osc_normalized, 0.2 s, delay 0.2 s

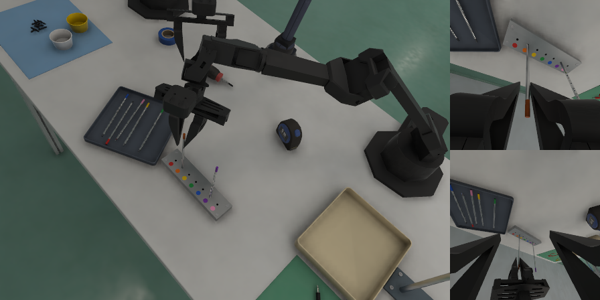R 312 -77 166, 40 37 -84, -68 74 0, 66. L 497 45 130, 48 15 -86, -30 95 0, 13. Camera 785 295 713, -48 -25 -84, -63 77 14

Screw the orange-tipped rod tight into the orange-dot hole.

[0.000, 0.000, 0.000, 0.000, 0.000, 0.000, -1.00, 0.001, -0.008, 0.000, -0.001, 0.023, -0.412, 1.00]
